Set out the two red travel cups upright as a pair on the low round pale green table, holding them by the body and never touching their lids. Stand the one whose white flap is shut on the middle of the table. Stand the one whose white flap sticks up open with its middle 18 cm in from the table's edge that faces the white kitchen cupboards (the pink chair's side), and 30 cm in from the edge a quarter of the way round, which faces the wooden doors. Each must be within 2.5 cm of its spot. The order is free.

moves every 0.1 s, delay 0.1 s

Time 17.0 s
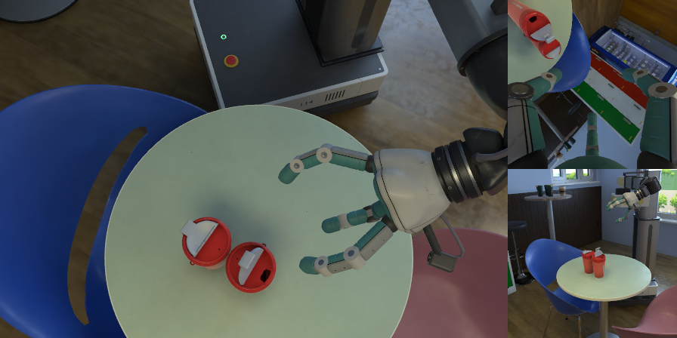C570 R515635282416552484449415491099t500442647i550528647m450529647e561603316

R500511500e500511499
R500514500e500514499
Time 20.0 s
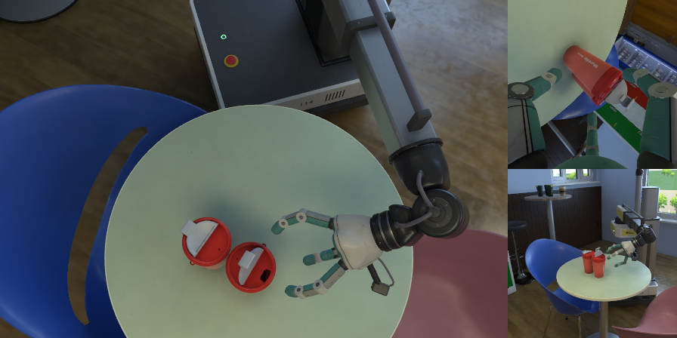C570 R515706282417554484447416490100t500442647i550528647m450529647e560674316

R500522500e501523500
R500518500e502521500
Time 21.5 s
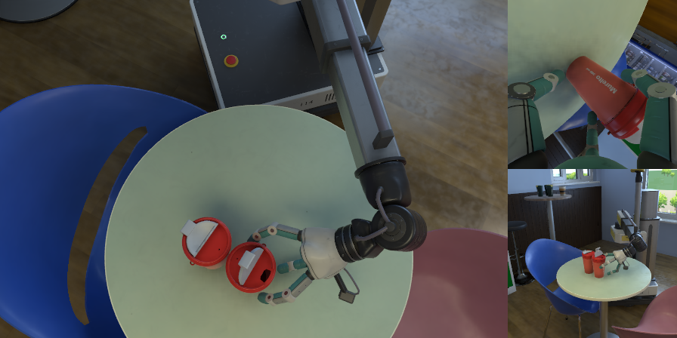C570 R502718280419556485445417490084t500451647i544525647m457525646e549683314

Ri496498500m504498500
R499500500t500504500i500501500m499500500
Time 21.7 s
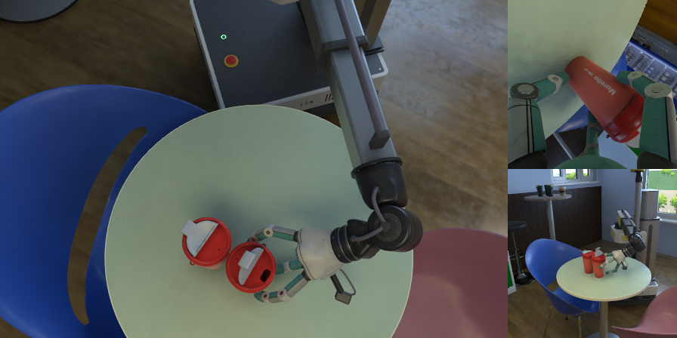C570 R502718280419556485445417490078t500454647i542523647m459523647e548683313

Rt500501500i497499500m503499500
Rt500504499i492496499m508496499
Rt500507499i488493498m512493498
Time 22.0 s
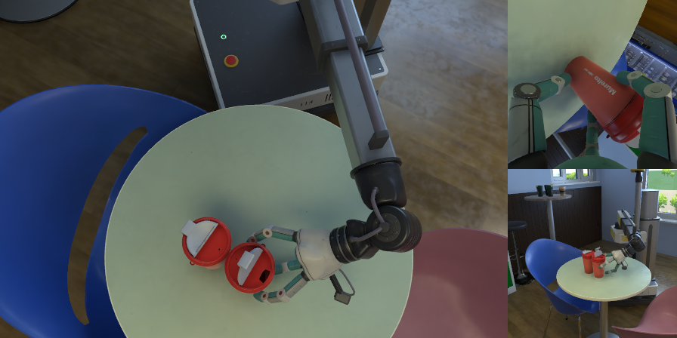C570 R502718279419556485445417490074t500458646i541523647m460523646e548683313

Rt500507499i487493498m513493498
hold
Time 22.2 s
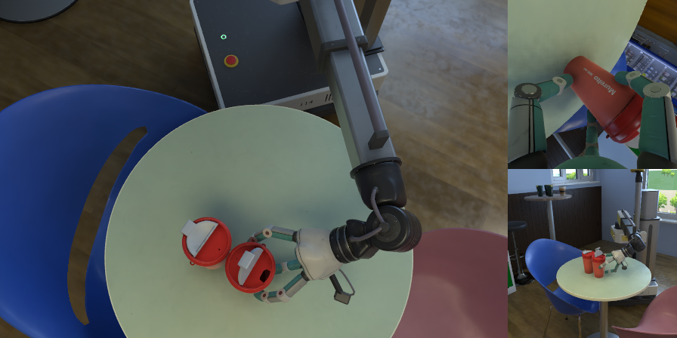C570 R502718280419556485445417490070t500462646i541521646m460521646e548683313

hold
Rt500496501i495500500m504500500
Ri494500500m505500500
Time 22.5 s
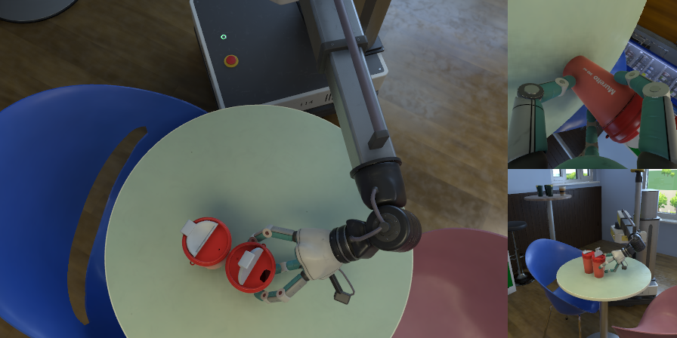C570 R502718280419556485445417490071t500461646i541522647m460522646e548683313

Rt500496501i493500500
Ri492499500m507499500
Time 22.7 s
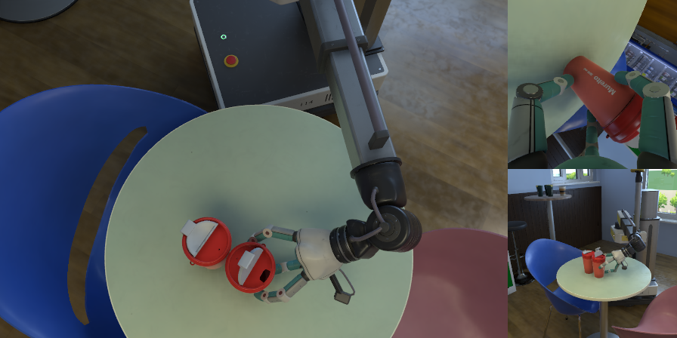C570 R502718280419556485445417490073t500459647i541522647m460522647e548683313

Ri491498500m508498500
R499498500500500501500i490498499m509498500
R499496500500500502500i489497499m510497500
R499494500499500503500m511497499
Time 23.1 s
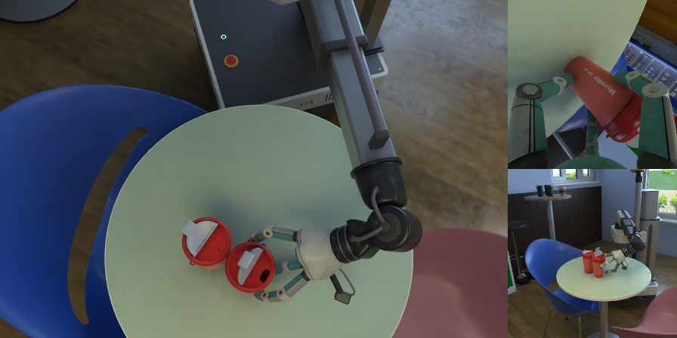C570 R502717279418555485446417489072t500459647i540522647m460521647e548683313

R500492500499500504500i488498498
R500492500499500504500i487498498m512499498
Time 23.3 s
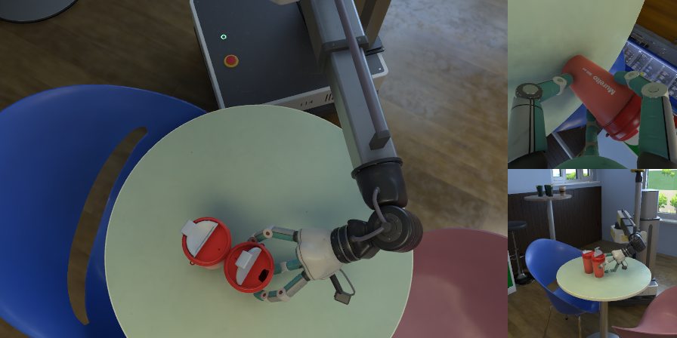C570 R502716279417553484448415490072t500459647i540521647m460520648e549683314

R500493500499500504500i486498498m513499498
Rm514499498
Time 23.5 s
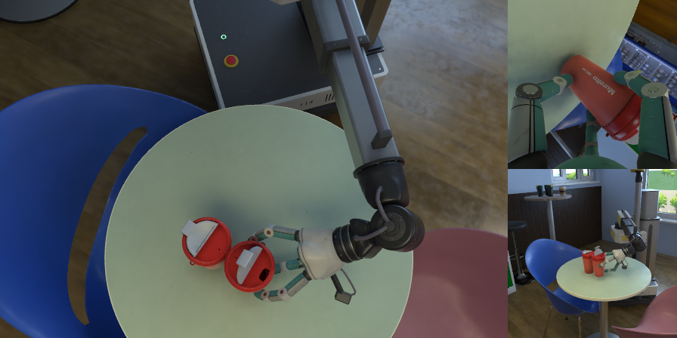C570 R502715279416551484450414490072t500459647i540521647m460520647e550683314

Rt500501499i491500498m509500498
Rt500505499i491498498m509498498
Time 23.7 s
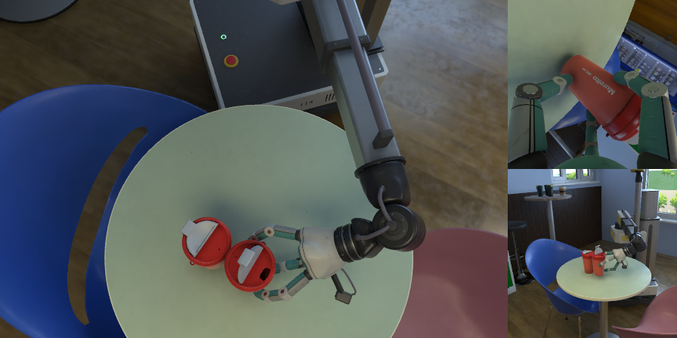C570 R501714279415550484451413491071t500459647i540521647m460520647e550683314

Rt500508498i487495497m513496497
R501499500t500509498i485494497m515494497
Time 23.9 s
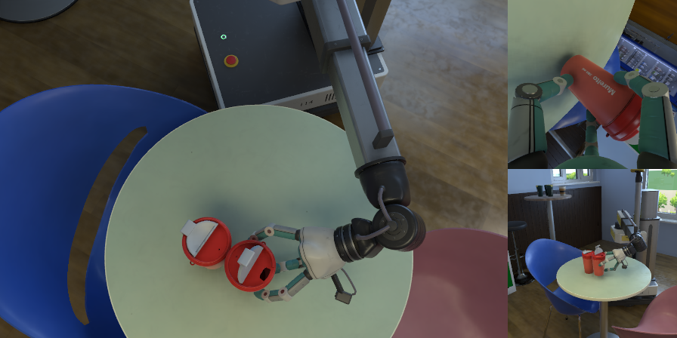C570 R501714279415550484451413491070t500461646i540520647m460520647e550683314

R507499501500498500500t500506499i486496498m514496498
R514500503500495500500t500500501i489499499m511499499
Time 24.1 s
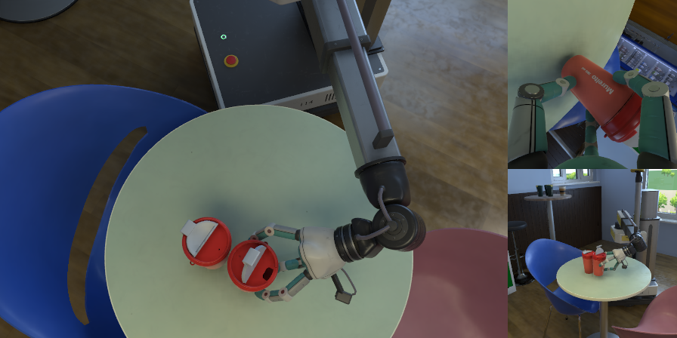C570 R502714279415550483451413490065t500467645i540518646m460518646e551683314

R522500505500491500500t500496501i491501499m509501499
R528499506500489500500t500495501i493502499m508502499
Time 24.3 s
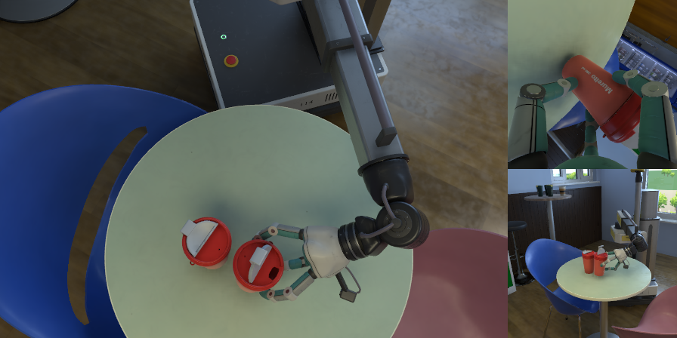C570 R505714280416550480451413489065t500466645i540518646m460518647e554683318

R534499506500486500500i494503500m507502500
R538499506500484500500i495501500m505501500
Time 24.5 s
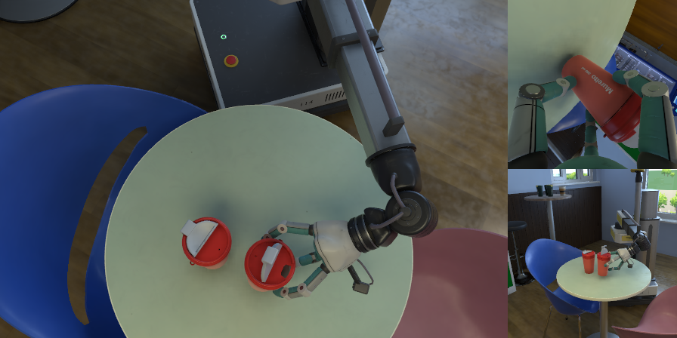C570 R511714281418550473453413484068t500463646i540520646m460520647e558683323

R539500507500484500500
R537501506500485499500t500502500i492498499m508498499
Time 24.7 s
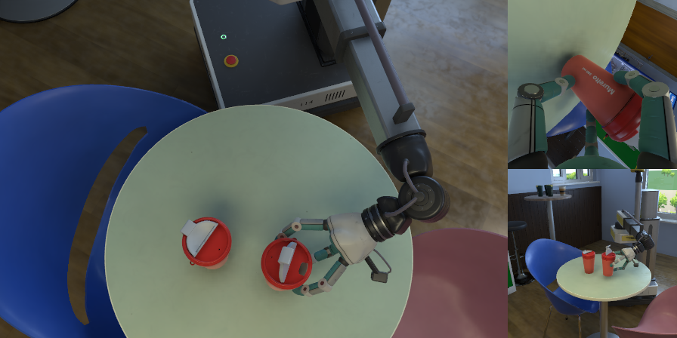C570 R520714281421550463455413479070t500462646i541521647m459520647e563683329

R531503505501487498500t500503499i490497498m510497498
R524504504501490498500
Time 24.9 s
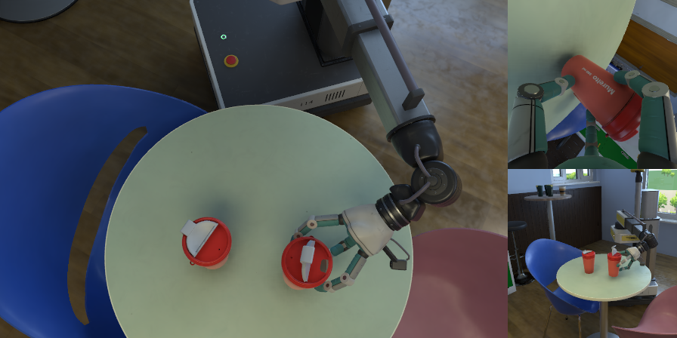C570 R527714282426550456457414474069t500463646i541520647m459520647e567683334

R514506502502494497500t500501500i491499499m509499499
R506507500502497497500t500499501i493500500m507500500
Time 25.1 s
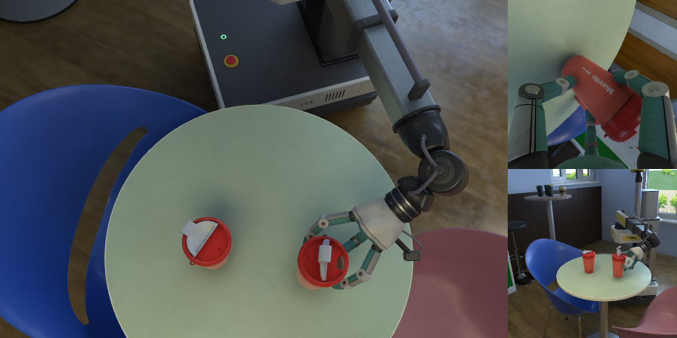C570 R532716283430553452457415470067t500464645i540519646m460519646e568683336

R501505499502499497500t500498501i494501500m506501500
R500503499t500497501i495501500m505501500
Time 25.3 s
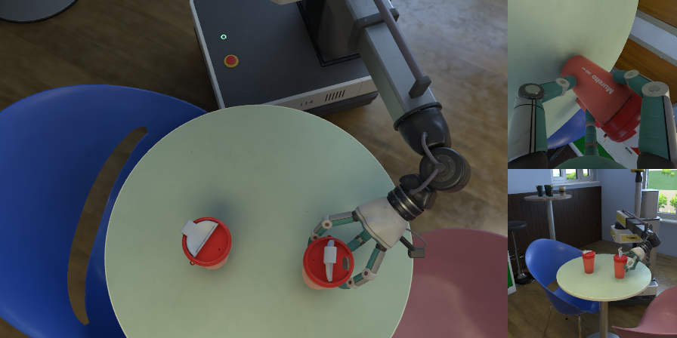C570 R533717283432555452456416468068t500464646i541519647m459519647e567683336

hold
Rt500498500i496501500m504501500
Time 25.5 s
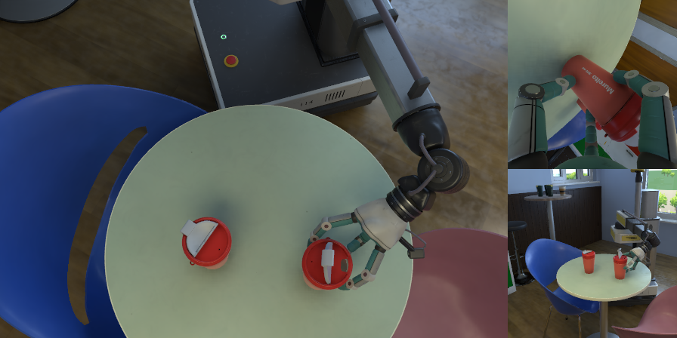C570 R533717282432556452455417468070t500462647i541520647m459520647e567683336

R499500501t500497500i494501500m505501500
Ri493501499m506500499
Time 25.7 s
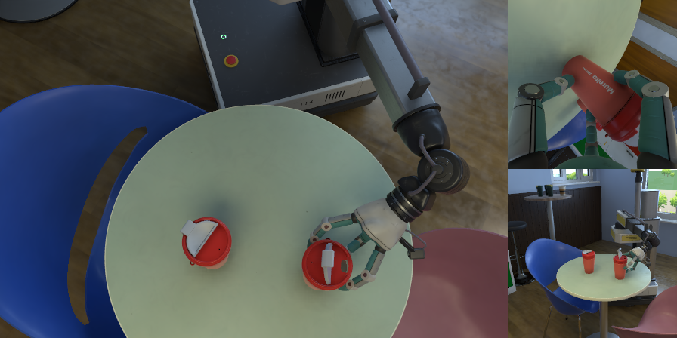C570 R533717282432556452455417468071t500460647i541521647m459521647e567683336

Ri492501499m507500499
R500500500i492500499m508500499
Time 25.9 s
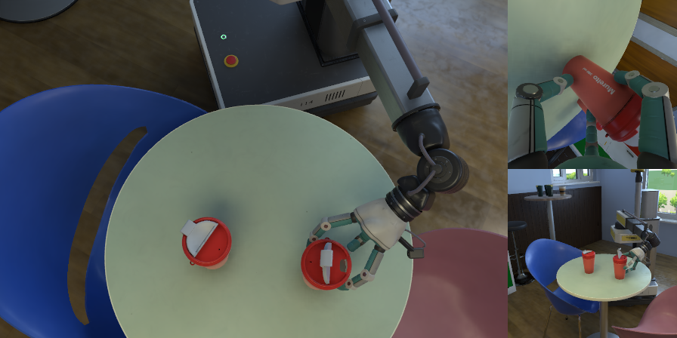C570 R532717283432556452455417468072t500459647i540521647m459521647e567683336

Rt500497500i493501499m507501499
Rt500494500i496503499m504503499
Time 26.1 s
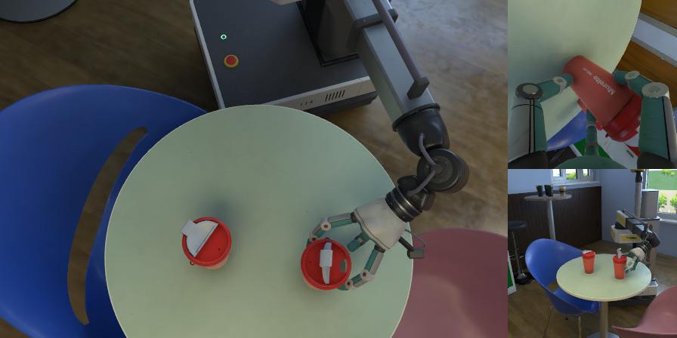C570 R532717283432556452455417468073t500458647i540521647m459521647e567683336

Rt500491500i499505499m501505499
Rt500489500i503507499m497507499
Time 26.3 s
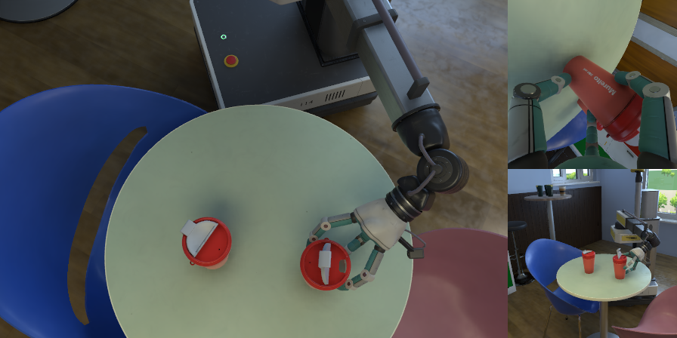C570 R532717282432556452454417468080t500452647i541525646m459525646e567683336

Ri505507500m496507500
Ri506505500m495505500
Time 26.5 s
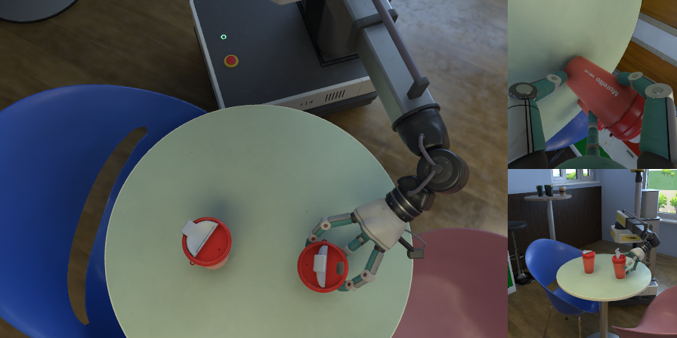C570 R532717283432556452455417468090t500446647i544529646m456529646e567683336

Ri505501500m496501500
Ri503498500m497498500
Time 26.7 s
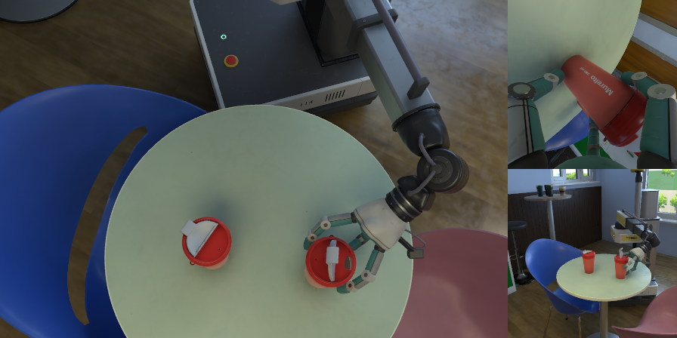C570 R532717283432556452455417468094t500446647i547530646m454529646e567683336

hold
hold
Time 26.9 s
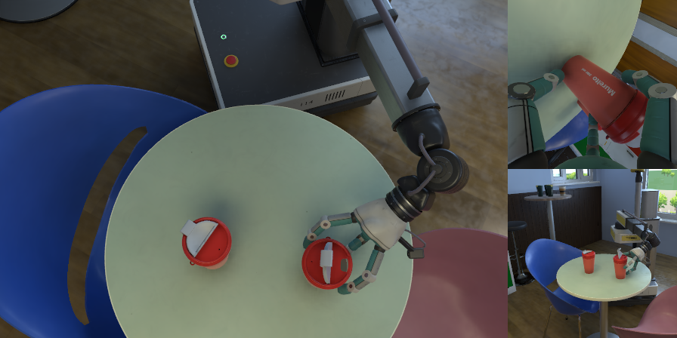C570 R532717283432556452455417468094t500445647i548528646m453528646e567683336

hold
R508500506t500497500i502501500m498501500
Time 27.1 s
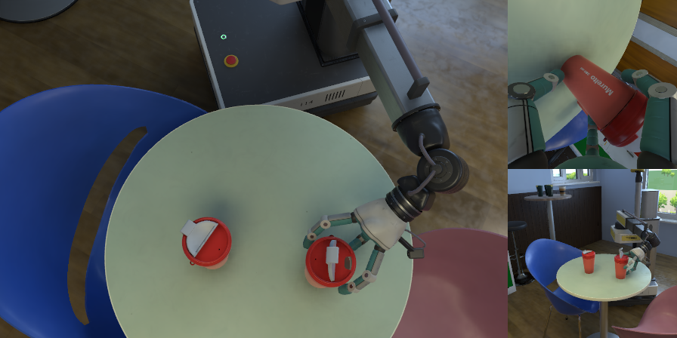C570 R532717283432556452455417468094t500445647i548528646m453528646e567683336

R517500514500499500500m497501500
R522498527500496501500t500497500
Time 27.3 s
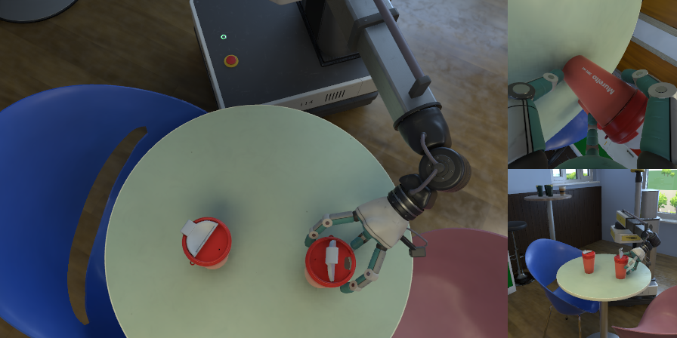C570 R536717285433556452455417468097t500443647i549529646m451528646e570683338

R518496537499494502500
R503493545498492503500
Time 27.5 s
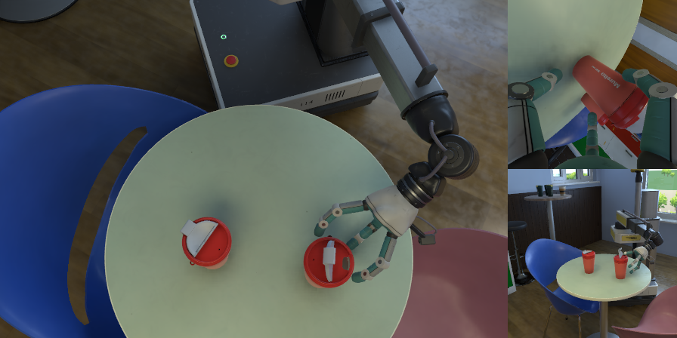C570 R541716294434554447458416466099t500442647i550529646m450528646e572683347

R484492546497491503500
R464494539498491502500
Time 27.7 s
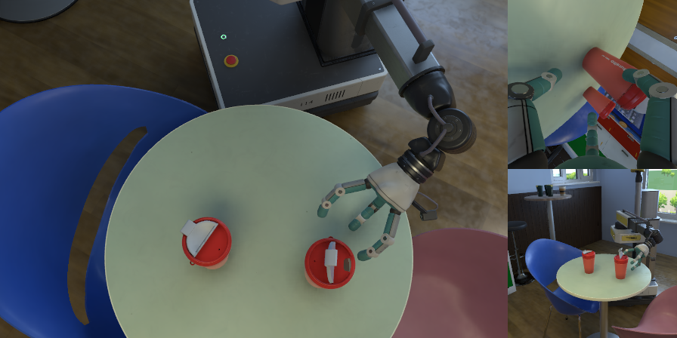C570 R538715301436552443461414465099t500442647i550529646m450529646e568683359

R452498528499492501500
R445503514501494499500
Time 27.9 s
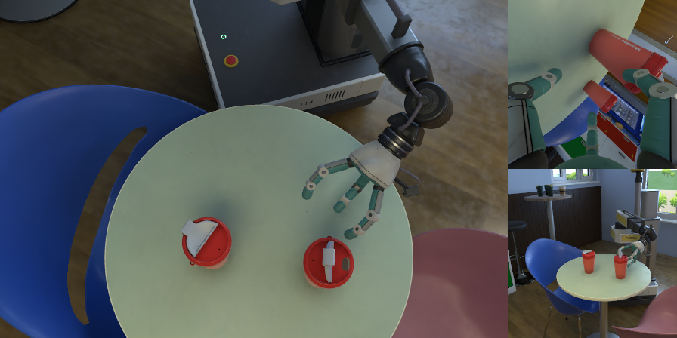C570 R526714309440551439465414463099t500442647i550529646m450529646e558683369

R443506503503495497500
R443508494503495497500
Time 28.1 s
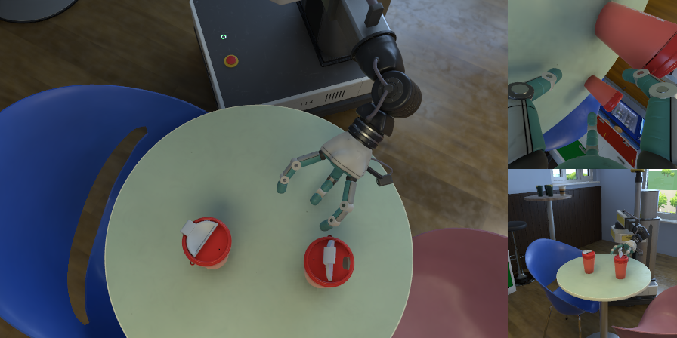C570 R517716309442553438464415461099t500442647i550529646m450529646e547683371

R444506489503496498500
R450504488502497499500
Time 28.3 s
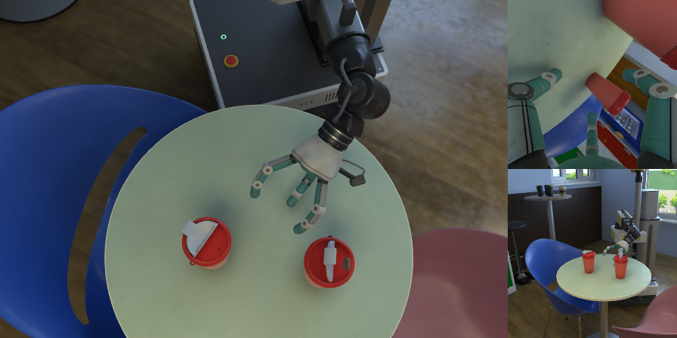C570 R503717306446556437464417457099t500442647i550529646m450529646e536683370

R457502489501497499500
R468500492
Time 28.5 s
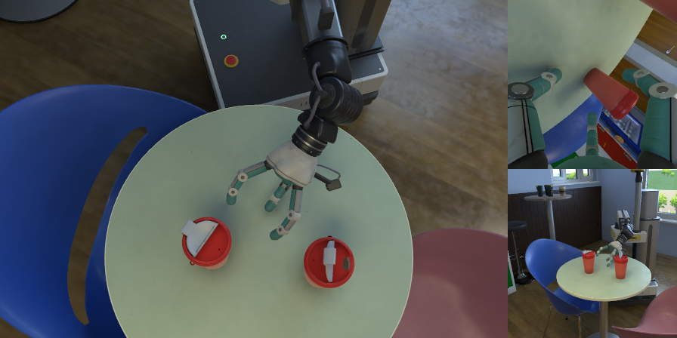C570 R495718304448556436464417456099t500442647i550529646m450529646e527683369

R478500495500499500500
R488500497
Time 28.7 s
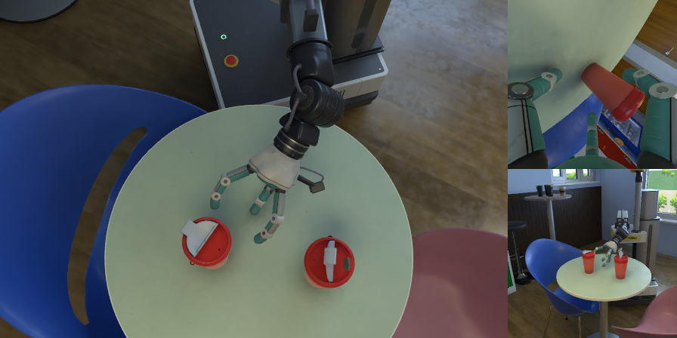C570 R491718304448557436464418456099t500442647i550529646m450529646e523683368

R494500499
hold
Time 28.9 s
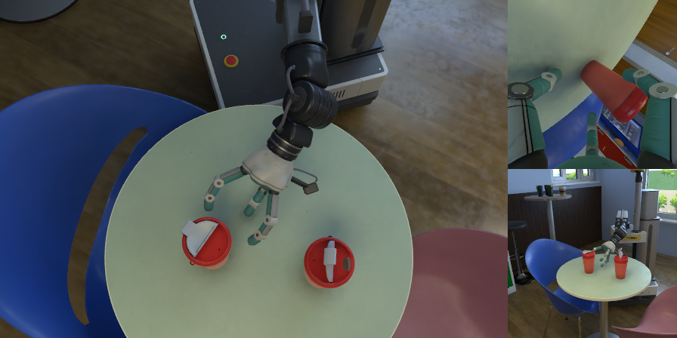C570 R490718303448557436464418456099t500442647i550529646m450529646e521683367

hold
hold
R495499494
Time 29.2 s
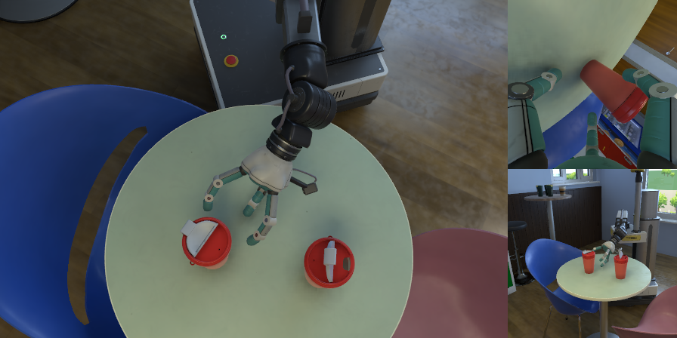C570 R490718303448557436464418456099t500442647i550529646m450529646e521683367

R489498487499500500500
R486498482
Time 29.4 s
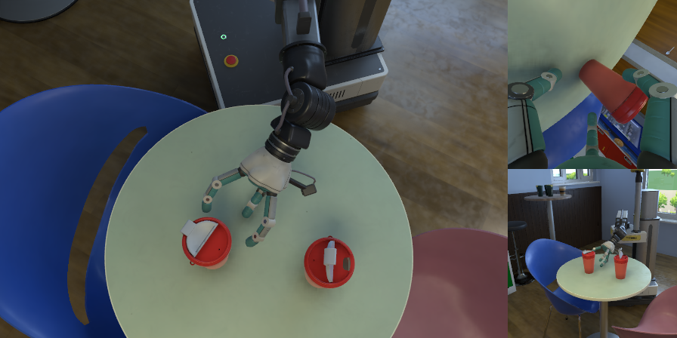C570 R488718301448556436465417456099t500442647i550529646m450529646e520683365

R485498482499500500500t500503500i498499500m502499500
R487499484t500507500i495497500m505497500
